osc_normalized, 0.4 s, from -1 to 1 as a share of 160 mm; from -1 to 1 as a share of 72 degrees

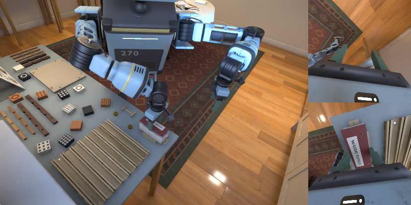R 472 54 76, -1 -1 -100, 71 -71 0, 57. L 419 349 157, 1 0 -100, 97 -25 1, 73. Base. Camera 993 -70 767, -69 14 -71, 12 99 8

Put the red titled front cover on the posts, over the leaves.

[0.000, 0.011, -0.020, -0.004, 0.006, -0.001, 0.07, 0.000, 0.000, 0.000, 0.000, 0.000, 0.000, -0.33, 0.000, 0.000, 0.000]
